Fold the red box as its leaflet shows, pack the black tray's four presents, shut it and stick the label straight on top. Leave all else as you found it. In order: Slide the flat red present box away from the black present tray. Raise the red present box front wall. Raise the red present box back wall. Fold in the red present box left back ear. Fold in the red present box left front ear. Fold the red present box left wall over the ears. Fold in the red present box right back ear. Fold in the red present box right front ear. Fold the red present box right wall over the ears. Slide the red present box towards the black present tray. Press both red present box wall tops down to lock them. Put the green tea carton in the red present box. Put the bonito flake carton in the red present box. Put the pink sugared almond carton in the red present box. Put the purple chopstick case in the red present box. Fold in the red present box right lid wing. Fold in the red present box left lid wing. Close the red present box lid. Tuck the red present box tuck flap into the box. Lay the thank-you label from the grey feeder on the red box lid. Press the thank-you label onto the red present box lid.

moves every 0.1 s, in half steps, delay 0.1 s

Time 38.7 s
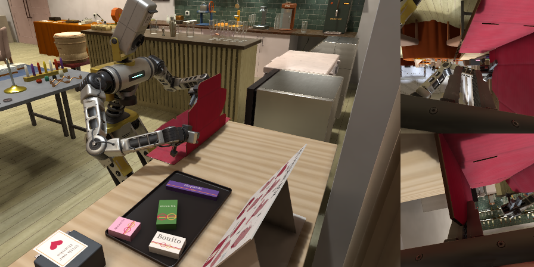C527 R497651546546540579413501550003e401642500 L499644622474542413592483464012e456640710

L622508501508460516495
L618520499508458516500
L616532497510458516495
L612540489508462514500
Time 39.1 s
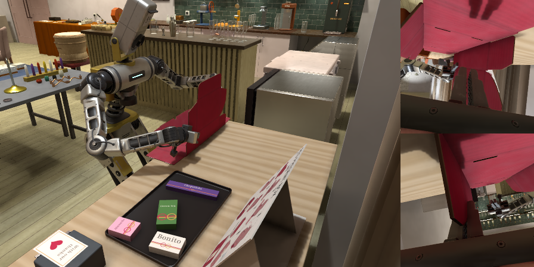C527 R497651546546540579413501550003e401642500 L521647622492545411599494488000e465637709

L610542479508468512500
L599536457504480508500
L580526438
L534514423502498500500
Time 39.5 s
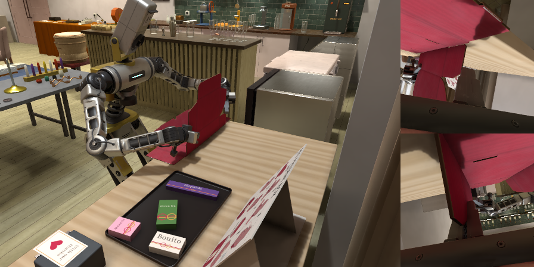C527 R497651546546540579413501550003e401642500 L541654614502548412600500503000e478638698

L488506426
L449506469494504500500
L428510516488512500500
L421516526486530500500
